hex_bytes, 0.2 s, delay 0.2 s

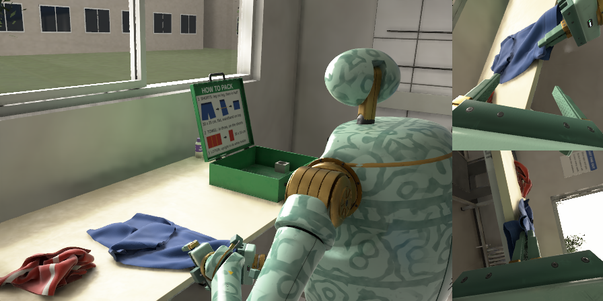R -17 663 1170, -98 0 19, 0 -100 1, 3. L -56 609 1034, -33 49 81, 54 80 -26, 109. Base. Camera 684, 1 27 96, 100 -3 0

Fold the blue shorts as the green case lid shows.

800800800800800800FFF8B474F81D8EE7398A302D800800800
